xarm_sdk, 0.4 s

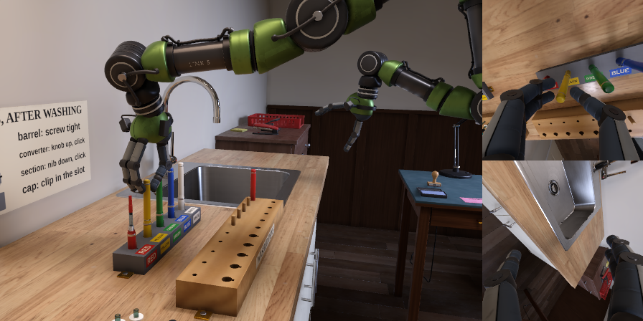R 393 -338 201, 67 -27 -70, 64 -26 72, 126, tips 0 -75 146, 12 74 147, -12 74 147. L 716 304 146, 6 15 -99, -34 -93 -16, 22, tips 0 20 145, 12 -19 147, -12 -19 146. Base. Camera 306 1034 365, 27 -94 -20, -96 -28 2
right.set_servo_cartesian([393.3, -338.4, 201.2, 134.1, -0.2, 67.9])
right.set_gripper_position(850)
right.move_thumb(0.0, -74.9, 145.6)
right.move_index(11.5, 73.7, 146.7)
right.move_middle(-11.5, 73.7, 146.7)
left.set_servo_cartesian([716.0, 304.0, 145.8, -170.5, -0.1, -19.9])
left.set_gripper_position(150)
left.move_thumb(0.0, 19.9, 145.3)
left.move_index(11.5, -19.5, 146.7)
left.move_middle(-11.5, -19.5, 146.3)
base.move(0.0, 0.0, 0.0)

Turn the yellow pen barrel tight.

right.set_servo_cartesian([392.6, -337.8, 201.6, 134.1, -0.3, 67.9])
right.move_index(11.5, 73.6, 146.8)
right.move_middle(-11.5, 73.6, 146.8)
left.set_servo_cartesian([718.1, 304.3, 145.2, -167.2, 0.3, 44.5])
left.set_gripper_position(153)
left.move_thumb(0.0, 19.3, 145.2)
left.move_index(11.5, -19.3, 146.7)
left.move_middle(-11.5, -19.6, 146.3)
base.move(0.1, -0.1, 0.0)
